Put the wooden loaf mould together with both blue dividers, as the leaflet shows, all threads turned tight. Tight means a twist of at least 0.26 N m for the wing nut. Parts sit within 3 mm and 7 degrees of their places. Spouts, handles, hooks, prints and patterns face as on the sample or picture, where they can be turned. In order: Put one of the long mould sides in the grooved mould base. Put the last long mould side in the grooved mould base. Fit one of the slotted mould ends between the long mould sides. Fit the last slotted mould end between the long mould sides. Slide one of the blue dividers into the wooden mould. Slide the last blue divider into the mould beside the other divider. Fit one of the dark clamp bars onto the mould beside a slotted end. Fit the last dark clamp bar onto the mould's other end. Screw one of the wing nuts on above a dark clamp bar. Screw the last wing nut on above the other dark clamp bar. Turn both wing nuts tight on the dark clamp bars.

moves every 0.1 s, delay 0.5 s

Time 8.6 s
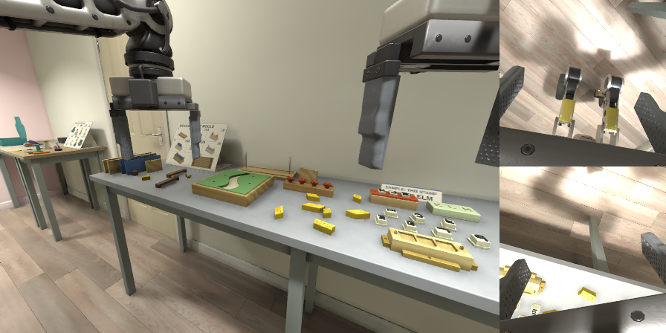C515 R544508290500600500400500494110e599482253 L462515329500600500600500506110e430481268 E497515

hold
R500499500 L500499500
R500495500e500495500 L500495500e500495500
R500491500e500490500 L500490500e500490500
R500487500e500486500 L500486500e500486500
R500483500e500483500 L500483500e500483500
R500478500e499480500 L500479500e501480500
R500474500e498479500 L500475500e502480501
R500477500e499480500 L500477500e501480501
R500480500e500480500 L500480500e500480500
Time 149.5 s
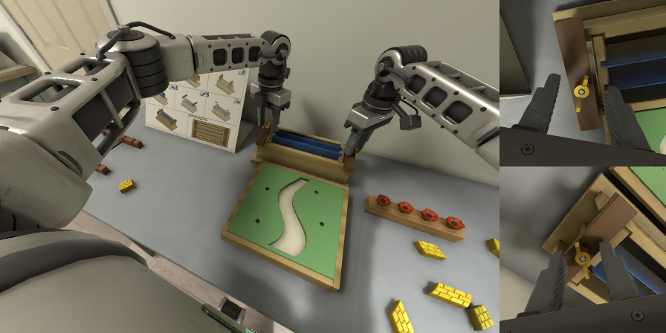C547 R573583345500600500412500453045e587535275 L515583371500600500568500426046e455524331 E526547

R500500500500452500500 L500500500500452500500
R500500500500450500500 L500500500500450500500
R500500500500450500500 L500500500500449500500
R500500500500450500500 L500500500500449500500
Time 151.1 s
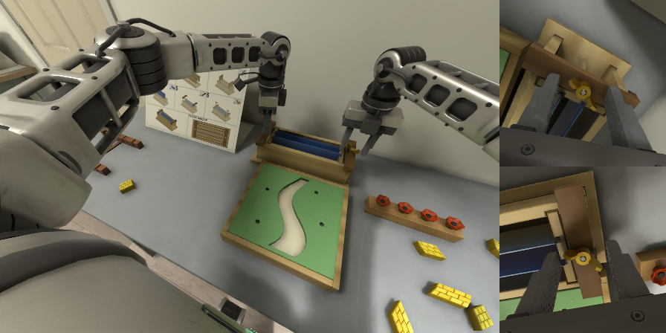C547 R573583345501600500600499490045e588532275 L515583371500600500485500599046e455522331 E526547

R501500500499450500500 L500500500500449500500
R500500500499450500500 L500500500500449500500
R499500500500449500500 L500500500500450500500
R500500500500449500500 L500500500500450500500
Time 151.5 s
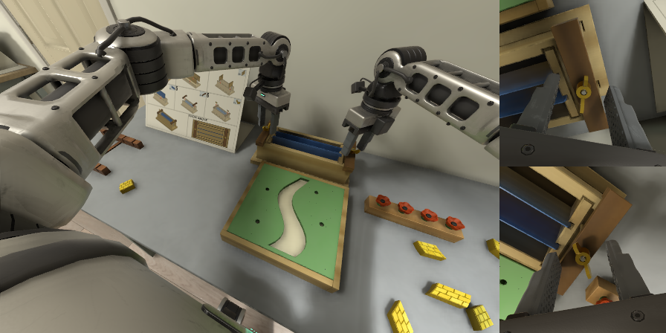C547 R573583345501600500584499554045e588531275 L515583371500600500427500568046e455521331 E526547

R501500500499450500500 L500500500500449500500
R500500500499450500500 L500500500500449500500e500494499
R500500500500450500500 L500500500499450500500
R500499500500450500500 L500500500499450500500
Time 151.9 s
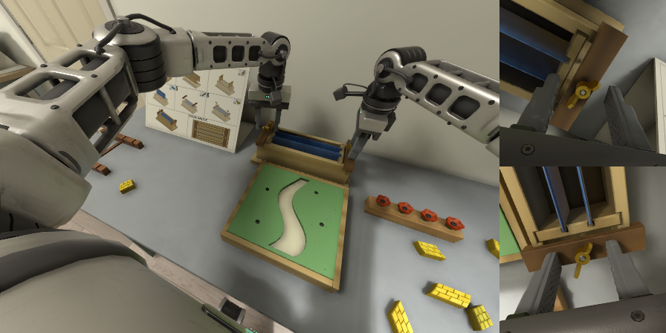C547 R573584345501600500513500599045e588531275 L515583371500600500401500488046e455521331 E526547

R500500500499449500500 L500500500500449500500
R499500500499449500500 L500500500500450500500
R500500500499452500500 L500500500500452500500
R501500500500463500500 L500500500500462500500
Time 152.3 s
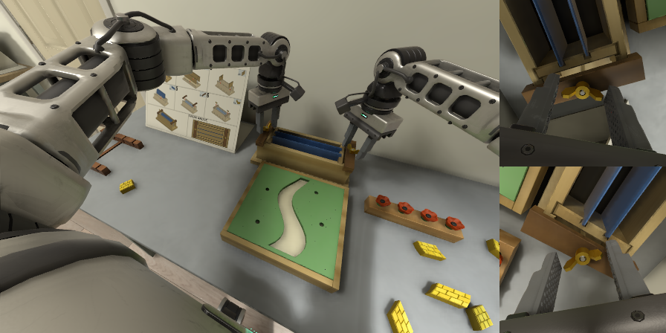C547 R573584345501600500448501586045e588530275 L515583371501600500430500428046e456519330 E526547

R500500500500476500500 L500500500499476500500
R500500500500488500500 L500500500499488500500
R500500500500496500500
hold
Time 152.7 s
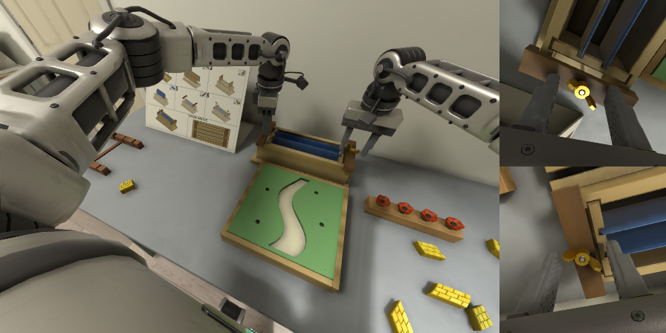C547 R573583345501600500403501525045e588530275 L515583371501600500499500400046e456518330 E526547

hold
R500500499500500500484 L499500500500500500484
R500500499500500500460 L499500499500500500460
R500500499500500500466 L499500500500500500460
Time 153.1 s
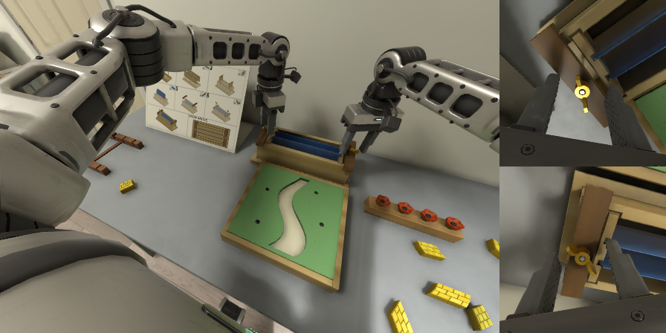C547 R573583345501600500400501494045e588530275 L515583371501600499531499405046e456518330 E526547

R500500500 L500500500500500500487
hold
R500500500500503500500 L500500500500503500500
R500500500500517500500 L500500500500517500500
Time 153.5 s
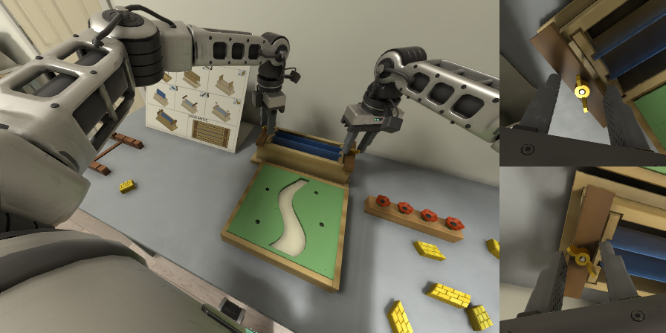C547 R573583345501600500400501494013e588530274 L514583371501600500531499405013e455518330 E526547

R500501500500533500500 L500501500500533500500
R500501500500543500500 L500501500500544500500
R500501500500548500500e499505500 L500501500501551500500
R500501500501550500500 L500501500501554500500
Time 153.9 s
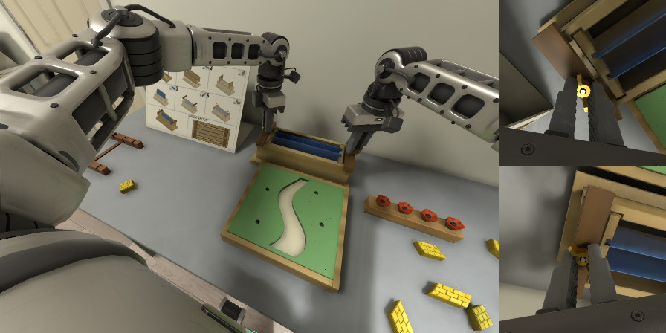C547 R573583345501600500400501495012e588530274 L514583371501600500529499404013e455518330 E526547

R501501500501550500500 L500501499500554500500
R501501500500550500500 L500501499500554500500
R501501500500551500500 L500501500500555500500e501499500
R501501500501551500500 L500501500500555500500
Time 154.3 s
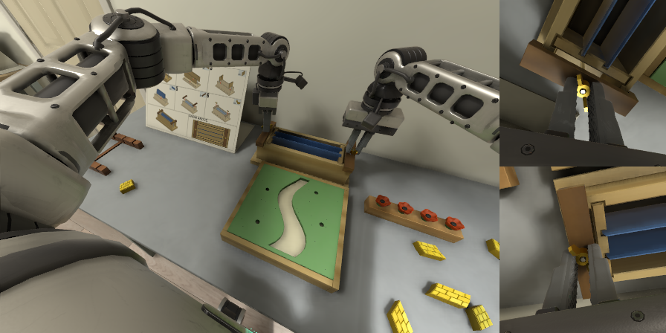C547 R573583345501600500415501553012e588531275 L514583371500600500468500405013e455519331 E526547

R501501500501551500500 L500501500500554499500
R501501500500551500500 L500501500500554499500
R501501500500550500500 L500501500500554500500
R501501500501550499500 L499500500500554500500
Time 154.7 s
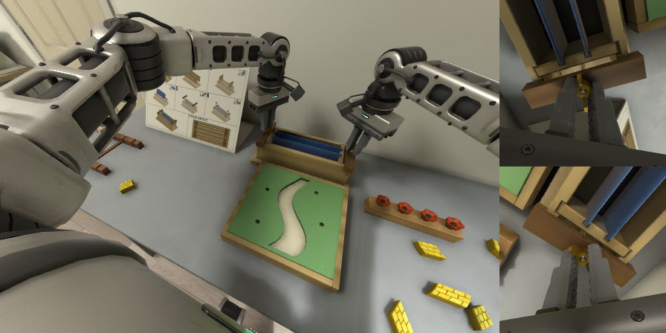C547 R573584345500600500476500597012e588531275 L515583371500600500408500460013e455520331 E526547

R501501500501551499500 L499500500500554499500
R501501499500551500500 L499500500500554499500
R501501499500551500500 L499500500500555500500
R501501499500551499500 L499500501500555500500
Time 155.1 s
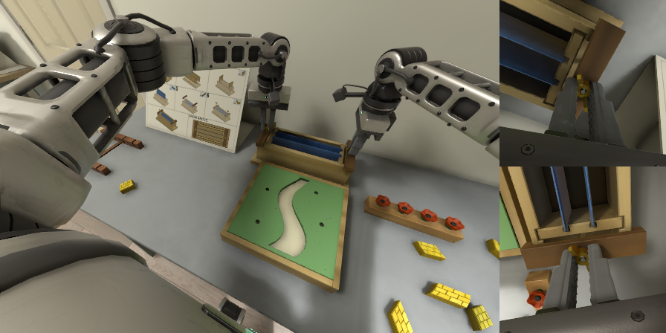C547 R573584345500600500558500581012e588532275 L515583371500600499413500550013e455521331 E526547

R500501499500550500500 L499500501500554500500
R500501500501550500500 L499500501501554500500
R501500500500551499500 L499500501501554500500
R500500500500551500500 L499500501500554500500
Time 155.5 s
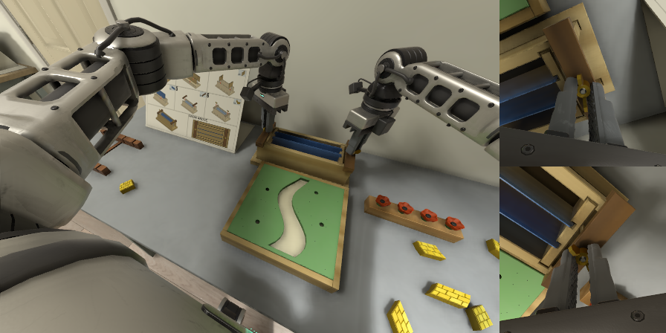C547 R573584345500600500596500526012e588532274 L515583371500600499468501595013e455523331 E526547

R500500500501550500500 L499500502500554499500
R500500500500550499500 L499500501500554499500e499499500
R500500500500551500500 L499500501501554500500
R500500500501551500500 L499500501501555500500
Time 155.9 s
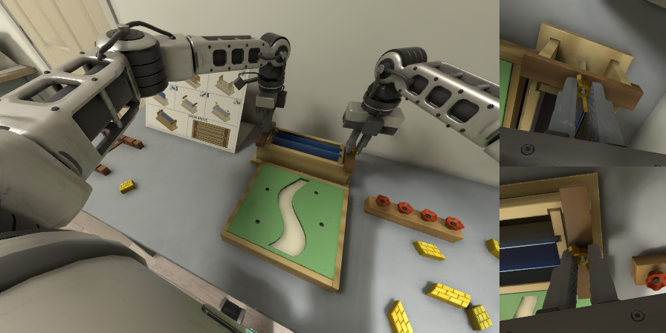C547 R573584345501600500582499443012e588533275 L515584371500600499557500582013e455524331 E526547

R500500500500551500500 L500500501501555500500
R500500500500550500500e498505500 L500500501501554499500
R500500500501550500500 L500500501500552499500
R500500500501551500500 L500500501500540500500
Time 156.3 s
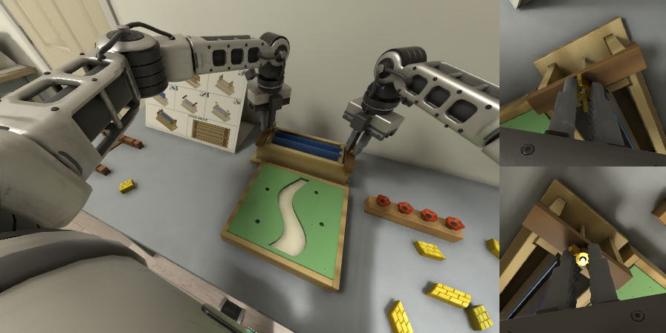C547 R573583345501600500529500404012e588533275 L515583371500600499597500524013e455523331 E526547

R500500500500549500500 L500500500500525500500
R500500501500537500500 L500500500500512500500
R500500501501524500534 L500500500500504500534
R500500500500512500500
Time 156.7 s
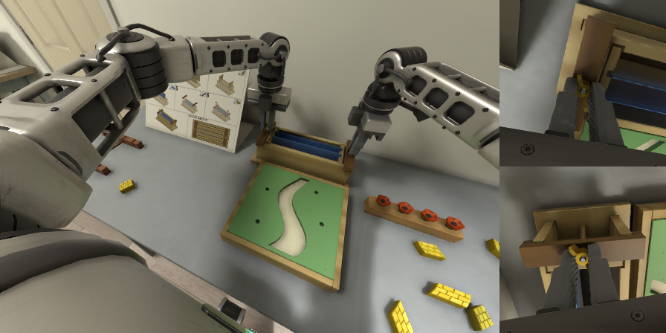C547 R573584345501600500446500416012e588535274 L514584371500600500579500439013e454524331 E526547

R500500500500504500500
hold
R500500500500497500500 L500500500500497500500
R500500500500483500500 L500500500500483500500
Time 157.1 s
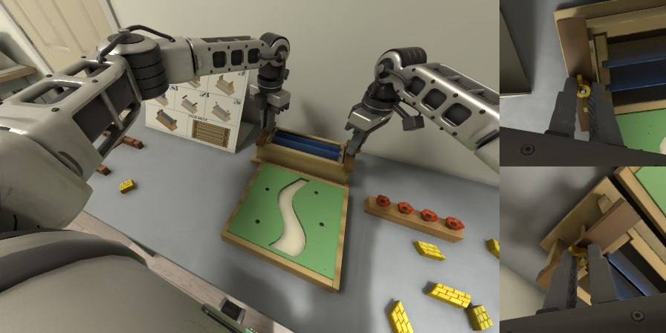C547 R573584345500600500413500450015e587536275 L514584371500600500568500427018e455525331 E526547

R500500500500467500500 L500500500500467500500
R500500500500456499500 L500500500500456500500
R500500500500450499500 L500500500500450500500
R500500500499448500500 L500500500500448500500e501495500
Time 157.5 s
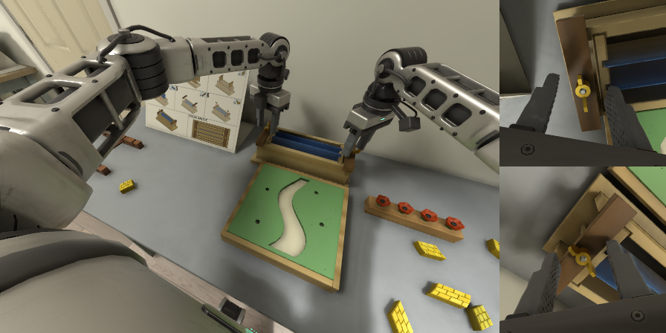C547 R573584345500600500412500452046e587536275 L514584371500600500569500428047e455525331 E526547

R500500500499447500500 L500500500500448500500
R500500500500447500500 L501499500500447500500
R500499500500447500500 L500500500499447500500
R500500500499447500500 L500500500499447500500
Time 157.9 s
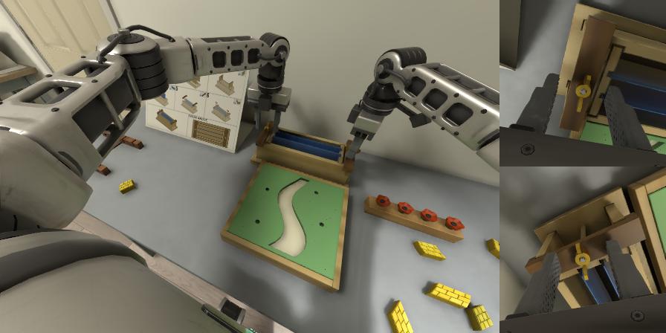C547 R573584345501600500457501410046e588535274 L514584371500600500598500482047e454525331 E526547

R500500500499448500500 L500500500500447500500
R500500500500448500500 L500500500500447500500
R501500500500447500500 L500500500500448500500
R500500500499447500500 L500500500500448500500
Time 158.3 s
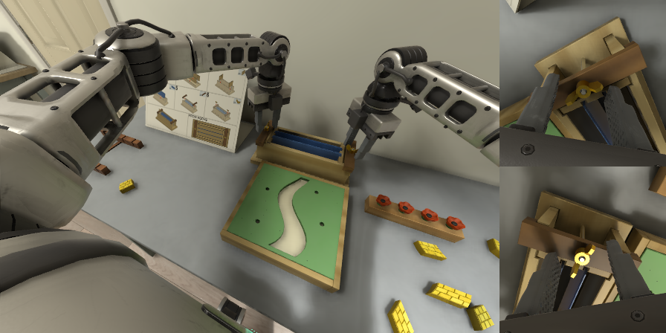C547 R573583345501600500545500411046e588533274 L514583371500600499575500566047e455523331 E526547

R500500500499447500500 L500500500500447500500
R500500500500447500500 L500500500500447500500
R500500500500447500500 L500500500499447500500e501496500
R500500500499447500500 L500500500499447500500
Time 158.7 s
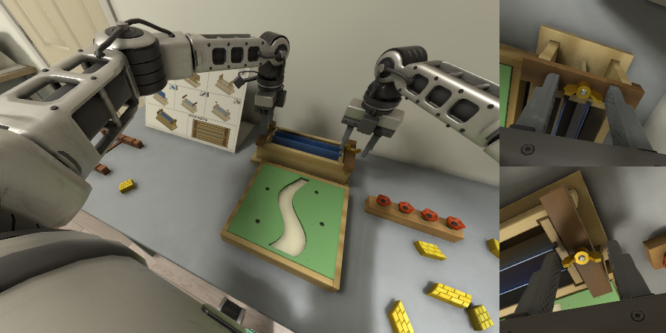C547 R573583345501600500595499470046e588532274 L514583371501600500505500600047e455523331 E526547

R500500500499448500500 L500500500500447501500
R500500500500448500500 L500500499500447501500
R500500500500449500500 L500500500500450500500
R500500500499461500500 L500500500500462500500
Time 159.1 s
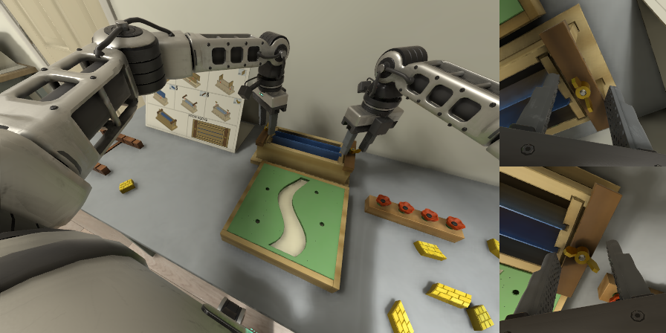C547 R573584345501600500587499548046e588532274 L514584371501600499431501572047e455522331 E526547

R500500500499475500500 L500500500500475500500
R500500500500488500500 L500500500500487500500
L500500500
hold
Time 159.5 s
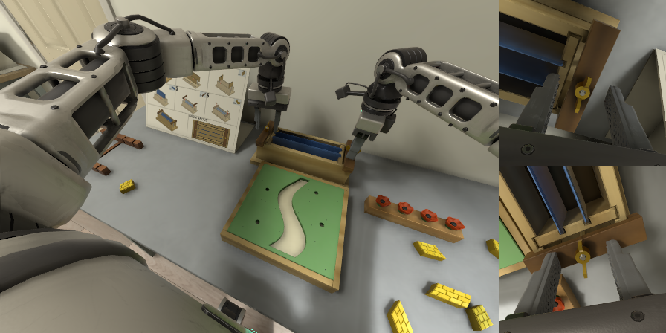C547 R573584345501600500530499595046e589531274 L514584371501600500400501504047e455521331 E526547

R500500500500500500500
hold
R500500500500500500484 L500500500500500500484
R499500501 L500500501
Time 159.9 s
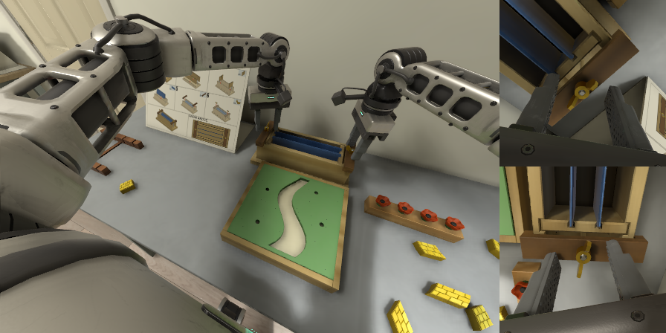C547 R573584345501600500514500599046e588531274 L514584371501600500401501488047e455521331 E526547

R499501501500500500470 L500500501500500500468
R499500501
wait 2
R500500501500503500500 L500500501500503500500
R500501501500517500500 L500501501500517500500
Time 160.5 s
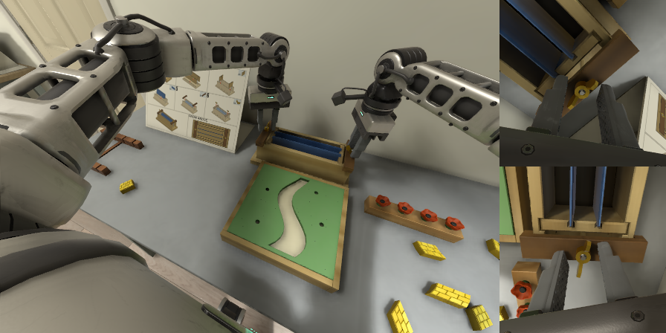C547 R573584345501600500514500599016e588531275 L514584371501600500401501488016e455521331 E526547

R500501500501532500500 L500501500500533500500
R500501500501543500500 L500501500500544500500
R500501500501550500500 L500501500500550500500
R500501500501553500500 L500501500500552500500
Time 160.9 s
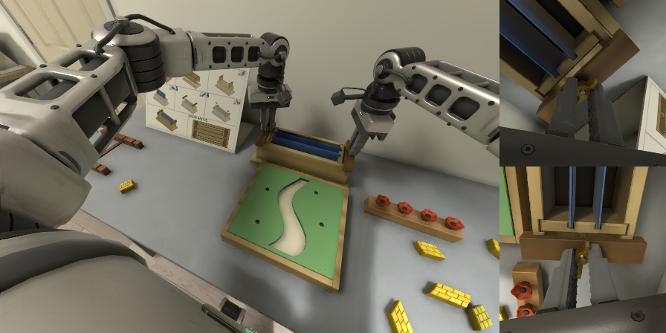C547 R573584345501600500519500598012e588531275 L514584371500600500400500493013e455521331 E526547

R500501500501553500500 L500501500500553500500
R500501500501552500500e500506500 L500501500500553500500e501500500
R500501500501552500500 L500501500500553499500
R500501500501553500500 L500501500500553499500
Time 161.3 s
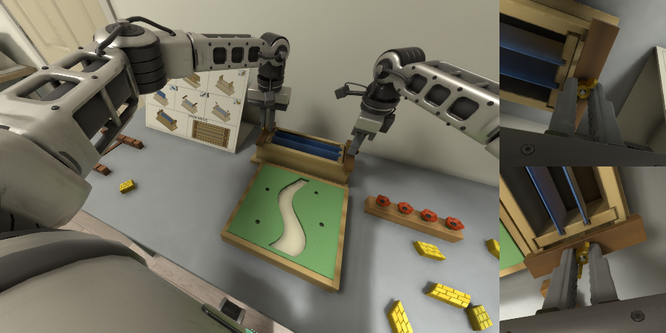C547 R573584345501600500570499572012e588531275 L515584371500600500413500549013e455522331 E526547

R500501500501553500500 L500501500500553500500
R500501500501553500500 L500501500500553500500
R500501500500553500500 L500501500500553499500
R500501500500553500500 L500501500500554499500
